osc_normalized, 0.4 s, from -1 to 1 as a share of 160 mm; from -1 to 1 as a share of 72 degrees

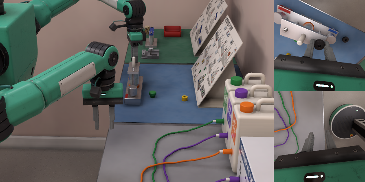R 449 -317 156, 0 1 -100, -100 -9 0, 31. L 508 308 137, 0 0 -100, -21 98 0, 27. Base. Camera 589 -1461 760, -4 92 -40, 100 4 0

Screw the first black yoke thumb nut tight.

[0.000, 0.000, 0.000, 0.000, 0.000, 0.000, 0.44, -0.004, 0.001, -0.002, 0.000, -0.003, -0.712, 0.74, 0.000, 0.000, 0.000]
